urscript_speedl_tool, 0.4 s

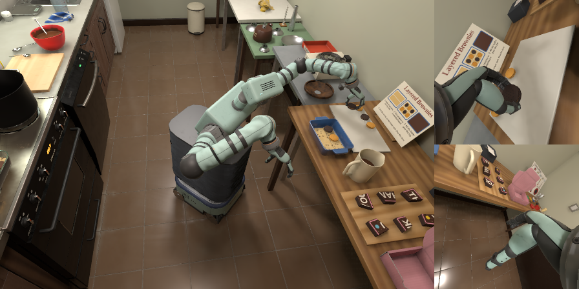R 272 818 610, 0 100 0, 81 0 -59, 81, tips 13 -10 103, 18 89 104, 3 90 105. L 771 901 1100, 1 100 0, -88 1 47, 38, tips 13 -13 104, 18 -64 105, 4 -64 105. Base. Camera 1858, 3 75 66, 100 -4 0

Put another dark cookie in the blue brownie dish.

speedl(in_tool([0.000, 0.000, 0.000, 0.00, 0.00, 0.00]), a=5) # right
rq_move(0) # right
set_thumb([0.000, 0.000, 0.000]) # right
set_index([0.000, 0.000, 0.000]) # right
set_middle([0.000, 0.000, 0.000]) # right
speedl(in_tool([0.219, -0.007, -0.012, 0.00, 0.00, 0.02]), a=5) # left
rq_move(180) # left
set_thumb([0.000, 0.000, 0.000]) # left
set_index([0.000, 0.000, 0.000]) # left
set_middle([0.000, 0.000, 0.000]) # left
set_base([0.000, 0.000, 0.000])
